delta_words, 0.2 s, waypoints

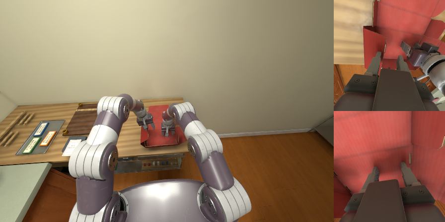R 7 827 513, 0 100 1, 99 0 10, 64. L -119 714 493, 22 98 2, 97 -22 11, 47. Base. Camera 842, 0 74 67, 100 0 0

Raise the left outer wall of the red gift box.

R right 1 down 13 near 2 tipaway 0 open 1 L right 25 down 4 away 4 tipaway 1 tipright 3 close 7 B500500500
